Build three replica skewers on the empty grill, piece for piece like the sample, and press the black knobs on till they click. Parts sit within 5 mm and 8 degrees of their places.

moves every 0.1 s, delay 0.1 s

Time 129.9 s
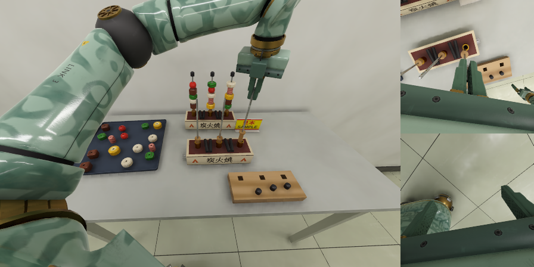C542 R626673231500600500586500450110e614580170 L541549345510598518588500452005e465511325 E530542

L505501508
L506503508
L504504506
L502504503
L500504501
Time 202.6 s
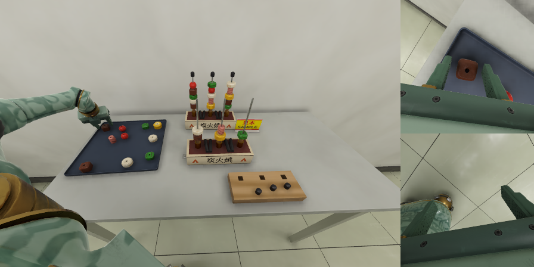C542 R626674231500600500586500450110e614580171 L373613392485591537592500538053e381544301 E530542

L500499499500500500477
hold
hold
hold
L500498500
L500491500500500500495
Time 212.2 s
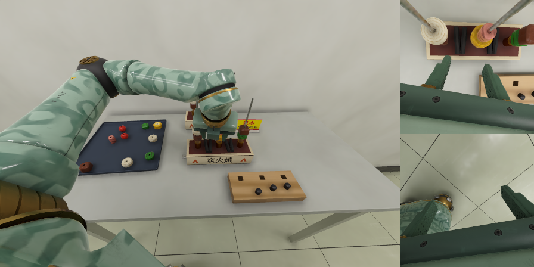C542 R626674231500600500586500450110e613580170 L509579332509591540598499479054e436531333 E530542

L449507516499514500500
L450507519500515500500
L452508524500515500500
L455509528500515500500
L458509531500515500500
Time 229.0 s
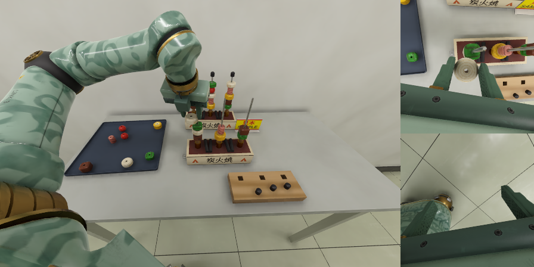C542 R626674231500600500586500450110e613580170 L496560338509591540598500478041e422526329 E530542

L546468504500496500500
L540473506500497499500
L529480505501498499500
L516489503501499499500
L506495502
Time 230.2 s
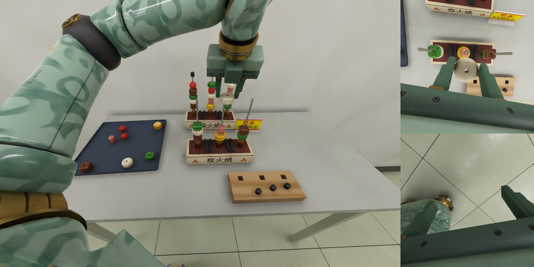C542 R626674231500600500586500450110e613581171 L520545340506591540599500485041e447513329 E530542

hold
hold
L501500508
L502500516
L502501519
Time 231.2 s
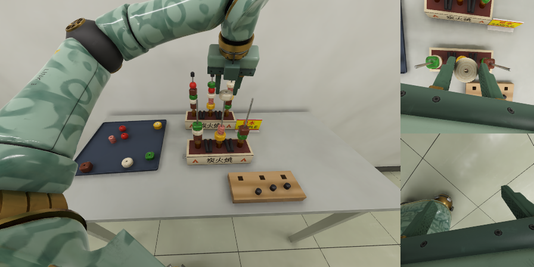C542 R626674231500600500586500450110e613581171 L520546348506591540599500485041e447515330 E530542

L499513500
L499515499
L499521499
L500527500
L499534500
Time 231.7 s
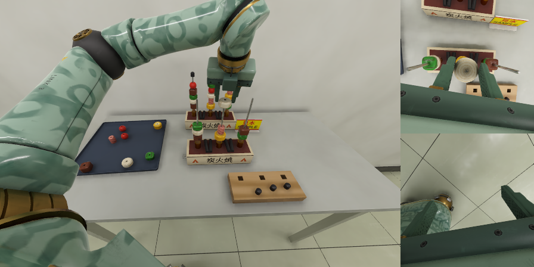C542 R626674231500600500586500450110e613581171 L520554348506591540599500485041e446519331 E530542

L499536499
L499533499
L500526499
L500518500
L499512500
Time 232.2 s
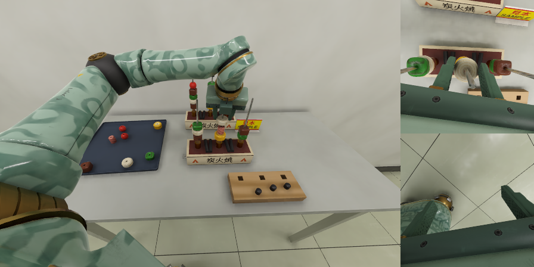C542 R626674231500600500586500450110e613581171 L520571348506591540599500485041e445530334 E530542

L499506499
hold
hold
hold
L500503500499500501522
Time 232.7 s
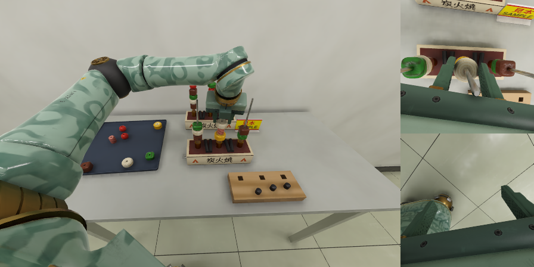C542 R626674231500600500586500450110e613581171 L520573348506591541599500485041e445531334 E530542

hold
L500501501500500500500
hold
L498497495
L498494488
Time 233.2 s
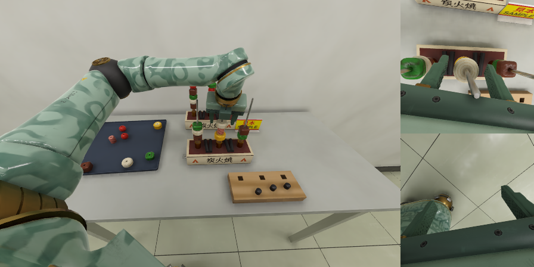C542 R626674231500600500586500450110e613581171 L520574348506591540599500485063e445532334 E530542

L497492478
L496491469
L492493470
L486498477500502500500
L475504486500504500500
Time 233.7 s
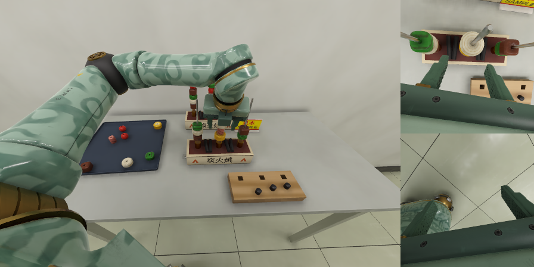C542 R626674231500600500586500450110e613581171 L518571335506591541599500485063e445529334 E530542

L461510493499507500500
L452513499499509500500
L449515505499511500500
L451515512500512501500
L452515519500513501500
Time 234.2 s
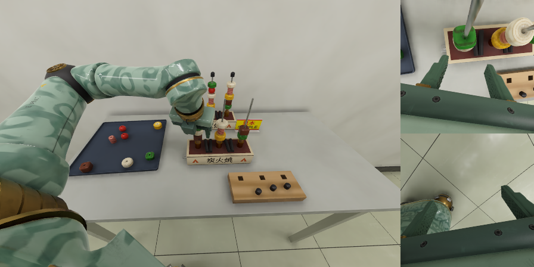C542 R626674231500600500586500450110e613581171 L496577334513591539595499469063e422534331 E530542

L455515524499513500500
L458515529499514500500
L460514534500514500500
L463513537500514500500
L466513539500514499500
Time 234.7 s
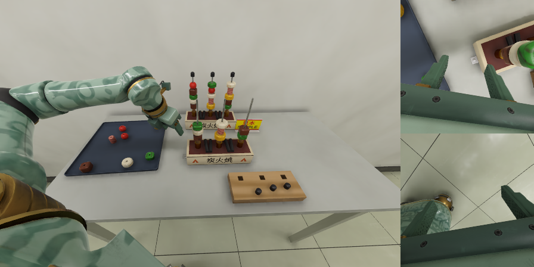C542 R626674231500600500586500450110e613581171 L473585350521592534585500447063e393541314 E530542

L469513541501514499500
L471513542501514500500
L473514543500514500500
L474514544500513500500
L474514544501512500500
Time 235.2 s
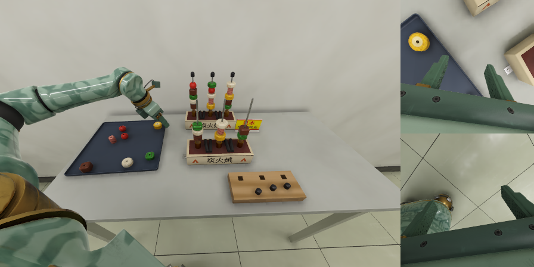C542 R626674231500600500586500450110e613581171 L458593372530592527568499427063e387543308 E530542

L475515544501511500500
L476515543501510500500
L480513537500509500500
L486510526500506500500
L492505514
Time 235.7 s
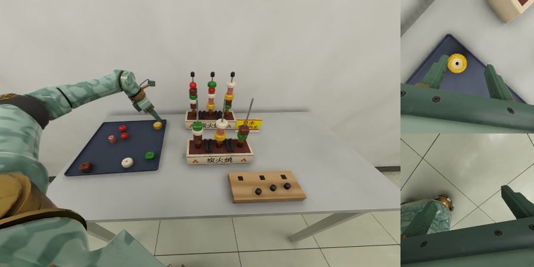C542 R626674231500600500586500450110e613581170 L445600394534591521554499416063e394545315 E530542

L497501506501501500500
L501500501
hold
hold
hold
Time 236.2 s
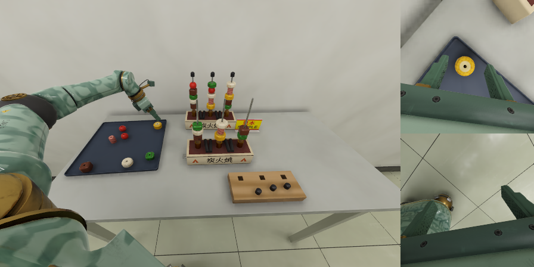C542 R626674231500600500586500450110e613581171 L444601396535591521552500415063e397546317 E530542

hold
L501499500
hold
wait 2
L500505499500500500492
L500513500
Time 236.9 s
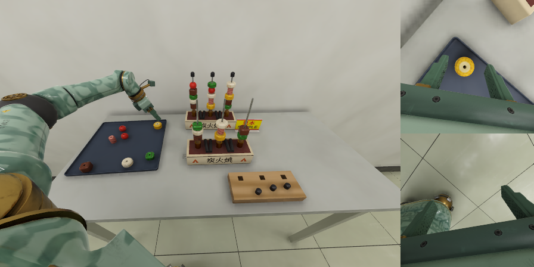C542 R626674231500600500586500450110e613581171 L444601396535591522552500415063e397546318 E530542

L500524500
L499530500
L499527499
L500517500
L500508499
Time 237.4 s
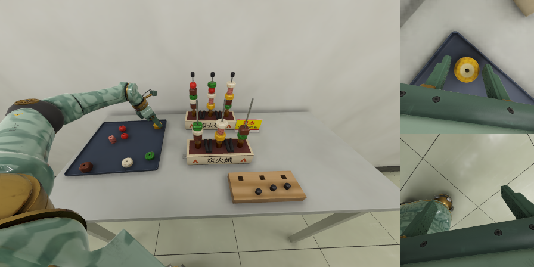C542 R626674231500600500586500450110e613581170 L444614396535591521552500415055e398550318 E530542

hold
hold
L500499500
L500499500500500500485
hold
hold
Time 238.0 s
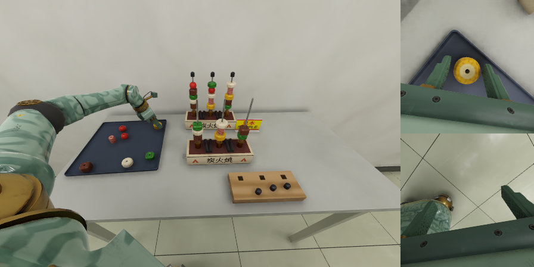C542 R626674231500600500586500450110e613581171 L444615396535591521552500415046e399551318 E530542

hold
L500498500
L500491500500500500496
L501482499
L505469497500498500500
L511460494500496500500
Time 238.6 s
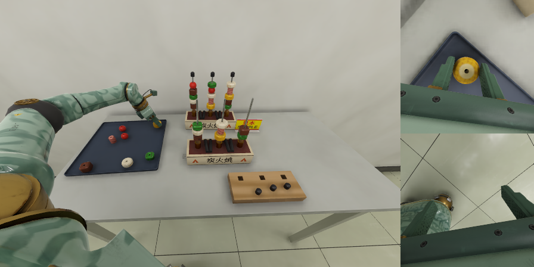C542 R626674231500600500586500450110e613581170 L444612396535591521552500415043e398550318 E530542

L519457489500494501500e495484498
L527458485500492500500
L532461483499491500500
L534463482499491500500
L537464481500491500500
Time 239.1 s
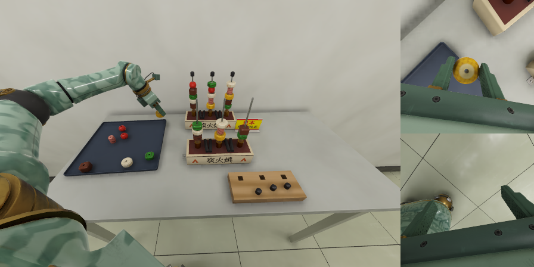C542 R626673231500600500586500450110e614580170 L455590390532591526562500422043e396542317 E530542

L538466480500490500500
L538468480500489500500
L539468480500489500500
L540469479500489500500
L540469479499489500500
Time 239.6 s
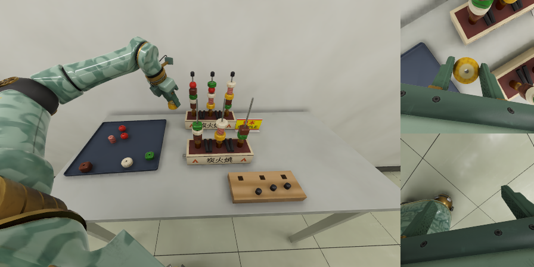C542 R626673231500600500586500450110e614580170 L475572380526591531576500435043e402537321 E530542

L540470479499488500500
L540471478500488500500e534477513
L540472478500489501500
L540472477500489500500
L542473477500489500500
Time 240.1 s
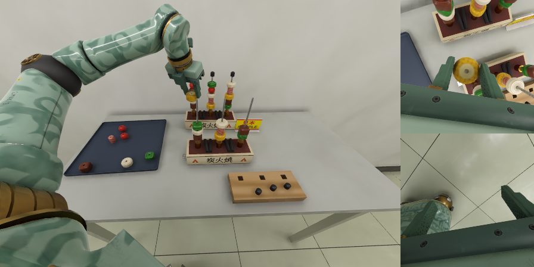C542 R626673231500600500586500450110e614580170 L496557369519591536588500452043e419527328 E530542

L542475477500489500500
L542477476500490500500
L542479474500490500500
L543482473501490500500
L543487473501491500500
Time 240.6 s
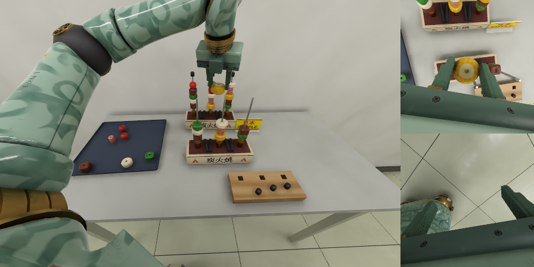C542 R626673231500600500586500450110e614580170 L518544356512592538596500471043e442515330 E530542

L543495471500493500500
L540502471500493500500
L529506478500495500500
L518507485500497499500
L508505493
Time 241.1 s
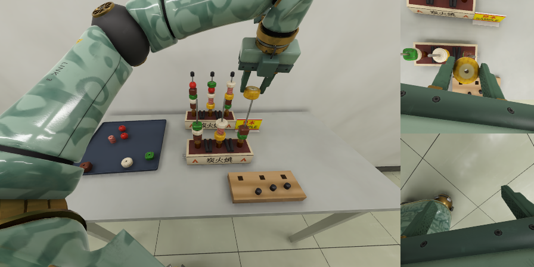C542 R626674231500600500586500450110e613580170 L539543342505591540599501484043e465510325 E530542

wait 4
L499500499
hold
hold
L499499500
hold
hold
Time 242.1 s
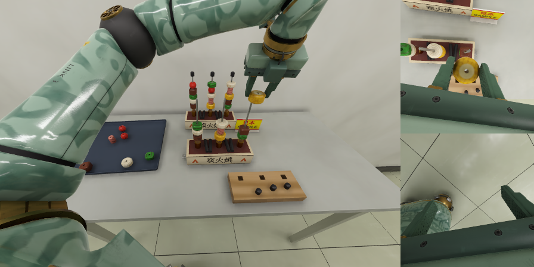C542 R626674231500600500586500450110e613580170 L541544340506591540599500485043e467511325 E530542

L501500508
L502500517
L503501520
L503502517
L502502510501500500500
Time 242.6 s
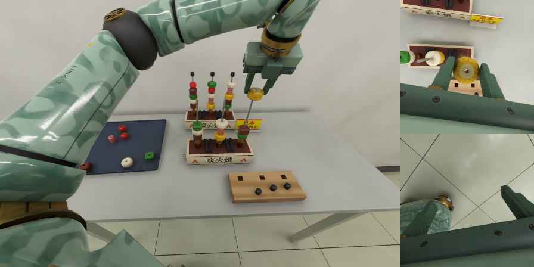C542 R626674231500600500586500450110e613580170 L542545346506592540599500485043e468511325 E530542

L500503504
L499506500
L499509499
L500513499
L500516500
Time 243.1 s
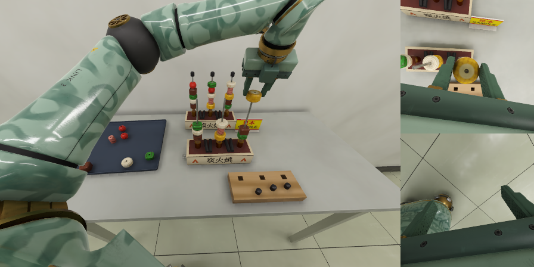C542 R626674231500600500586500450110e613580170 L542548348506591540599500485043e468513326 E530542

L499522500
L499529500
L499536499
L499540499e499528508
L499536499
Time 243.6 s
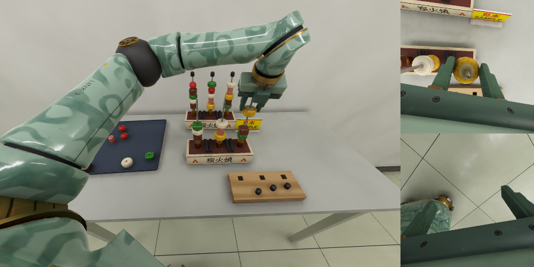C542 R626674231500600500586500450110e613580170 L542563348506591540599500485043e467522329 E530542

L499528500
L499520500
L500513499
L500506499
hold
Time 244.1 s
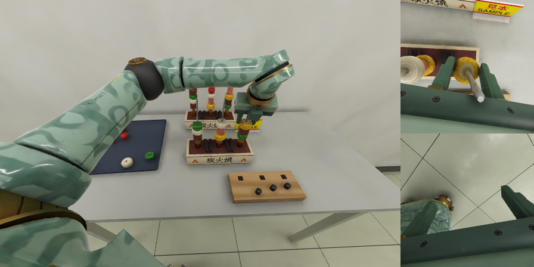C542 R626674231500600500586500450110e613580170 L542575348506591540599500485043e467531331 E530542

hold
L499502500500500501515
hold
hold
hold
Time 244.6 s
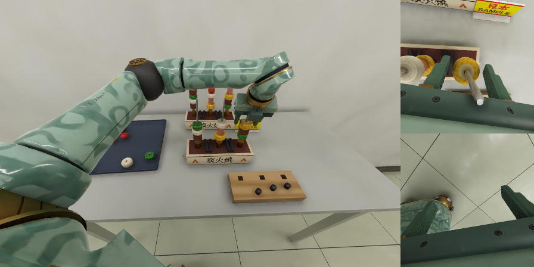C542 R626674231500600500586500450110e613580170 L542576348506591541599500485058e467531331 E530542

L499498498
L498496491
L497493483
L496491472
L494490466
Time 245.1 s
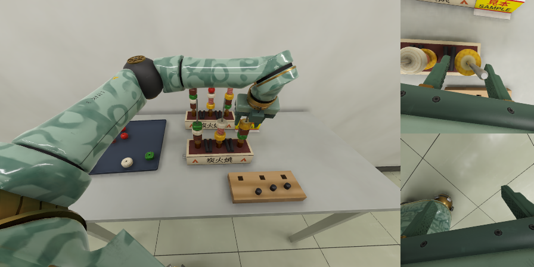C542 R626674231500600500586500450110e613580170 L541574343506591541599500485058e466530331 E530542

L487491471
L478492482499499500500
L464492493499498500500
L452492499499498500500
L445493504500497501500
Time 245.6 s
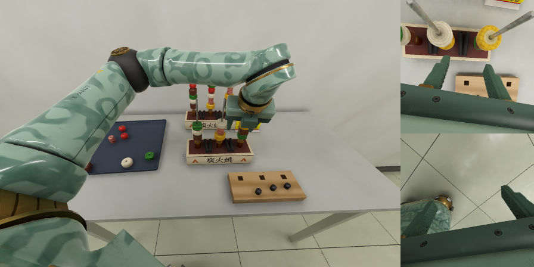C542 R626674231500600500586500450110e613580170 L530570333506591541599500487058e459526332 E530542

L444495507500497501500
L444498508499497501500
L444499509499497500500
L443500509500497500500
L444502509500497501500
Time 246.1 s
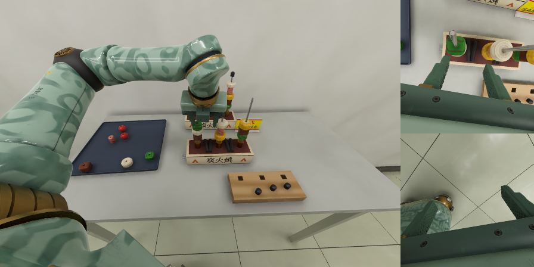C542 R626674231500600500586500450110e613580170 L501568337504591541600499492058e431526332 E530542

L444504508499497501500
L444505508499496501500
L444506507500496501500
L444508506500496500500
L445510505500497500500
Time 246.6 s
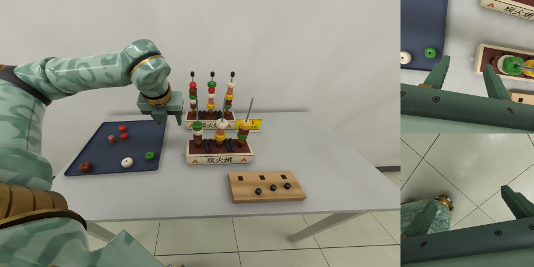C542 R626674231500600500586500450110e614580170 L472571342501591541600500497058e402532321 E530542

L445511504500497501500
L446512502500496501500
L446514500500496500500
L446516498500496500500
L447517497500497500500
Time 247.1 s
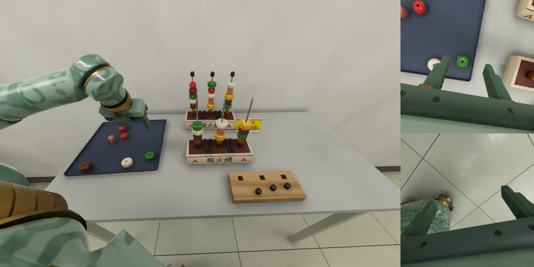C542 R626674231500600500586500450110e613580170 L443578343499591541600499504058e379541298 E530542

L448518495500497501500
L448518492500497501500e483514445
L449519489500497500500e488515444
L451520487500497500500e492514445
L451520484500497500500e497511446
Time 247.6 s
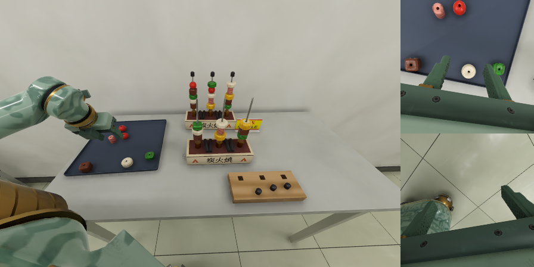C542 R626674231500600500586500450110e614580170 L416588340497591540600500509058e368548269 E530542

L452519482500497500500e501511448
L453520479500497500500
L457518479
L466513482500498501500
L478507487
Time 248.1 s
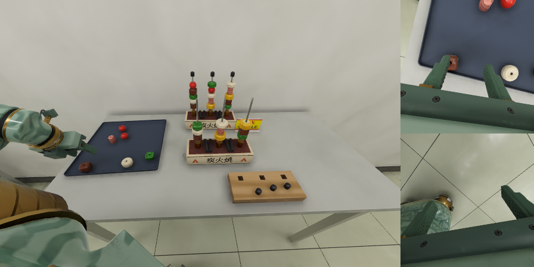C542 R626674231500600500586500450110e614580170 L392598330495591540599500513058e369554242 E530542

L489504493
hold
hold
hold
L500499500
L499500500500499500495
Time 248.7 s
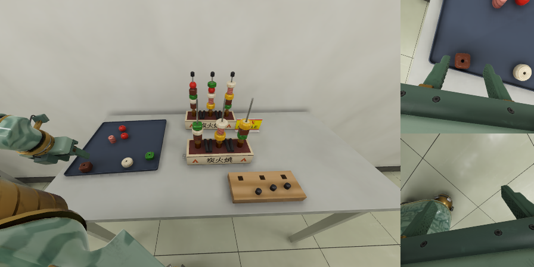C542 R626674231500600500586500450110e614580170 L387600328494591540599500514058e371554236 E530542

L497505503500497500500
L494512505500494500500
L494521505500490500500e499504507
L495528503501489500500e498496506
L497526501501493500500e498493505
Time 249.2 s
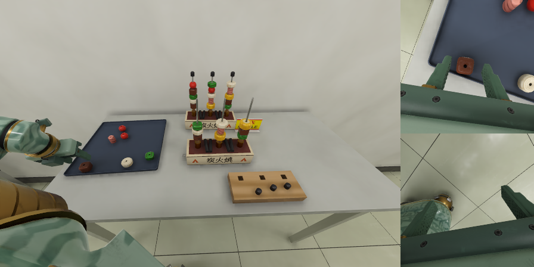C542 R626673231500600500586500450110e614580170 L385606330490591539597500525053e370554238 E530542

L499518499500497500500e498492505
L500509499e498493502
L500502500
hold
hold
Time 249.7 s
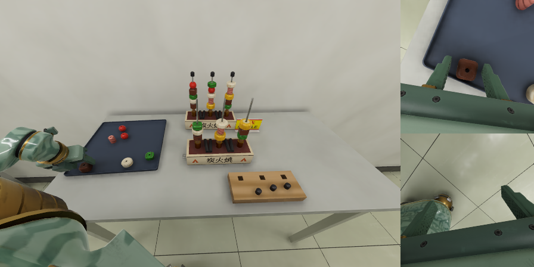C542 R626674231500600500586500450110e613580170 L385613330488591539596500529053e369551240 E530542

L500500500500500500477
hold
hold
hold
L500494499
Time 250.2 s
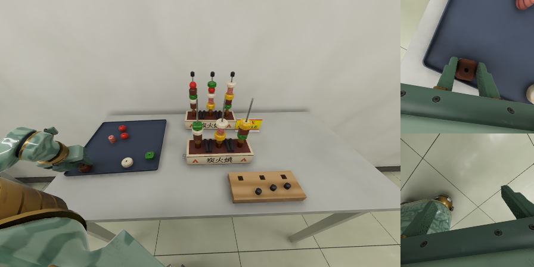C542 R626674231500600500586500450110e614580170 L385613330488591539596500529033e369551240 E530542

L500486499500500500495e498484499
L503476501e498480504
L510467505500501500500
L521462509500502500500
L532461512500503500500
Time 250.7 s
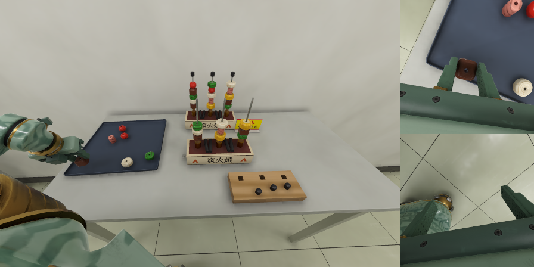C542 R626673231500600500586500450110e614580170 L388601331489591539596500528033e369545241 E530542

L539464513500503500500
L544467514500503500500e497493539
L546470513500503500500e499496544
L548470513500504500500e503496551
L549473511500504500500
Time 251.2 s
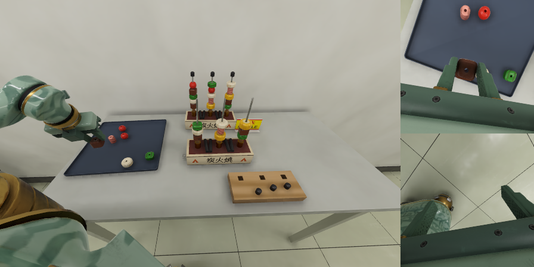C542 R626673231500600500586500450110e614580170 L410584337490591540597500523033e367540259 E530542

L549474509500504500500
L550475508500504500500
L551475507500504500500
L552476505500504499500
L552476503500504499500
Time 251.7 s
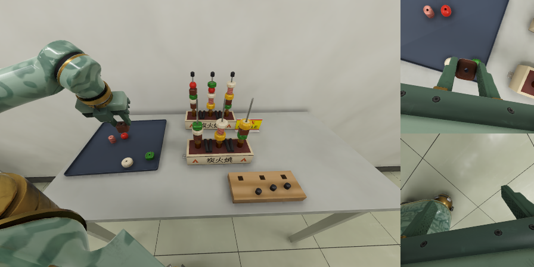C542 R626674231500600500586500450110e613580170 L436570342493591540599501516033e374538289 E530542

L553476502500504500500e541501559
L553477500500504500500e546492552
L552477499500504500500e547483543
L552478497500503500500e545474534
L552477496500503500500e545468527
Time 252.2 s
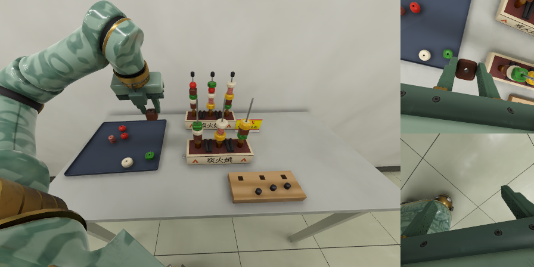C542 R626674231500600500586500450110e613580170 L464558342496591540600500509033e396536317 E530542

Re500501500 L552477495500504500500e546466520
L551478496500503499500e545466513
L551477497500503499500e543464507
L544478498e539467502
L531484499500502499500e527479500
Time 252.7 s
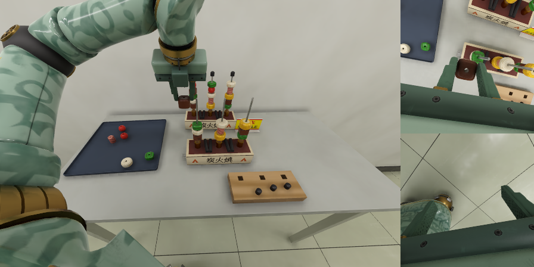C542 R626673231500600500586500450110e613580170 L491546340497591540600501504033e421517326 E530542

L518491500
L507497501
hold
hold
hold
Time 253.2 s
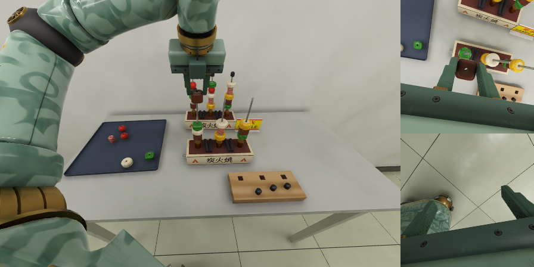C542 R626674231500600500586500450110e613580170 L498542340499591540600500503033e429511326 E530542

L499500507
L499500515
L499501517
L500502514
L500503508
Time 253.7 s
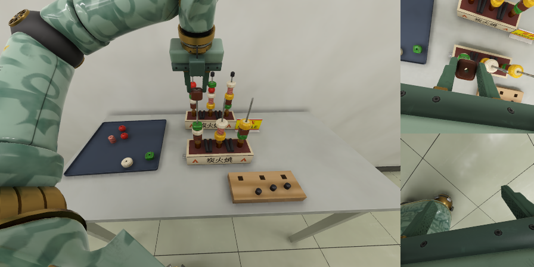C542 R626674231500600500586500450110e613580170 L498543345499592540600500503033e429512326 E530542

L500503503
L499506500
L499509499
L500514499
L500519500
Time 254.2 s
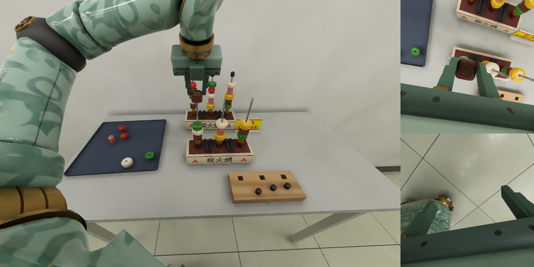C542 R626674231500600500586500450110e613580170 L498546347499591540600500503033e428514327 E530542

L499528500
L499534500
L499535499
L500532499
L500524499
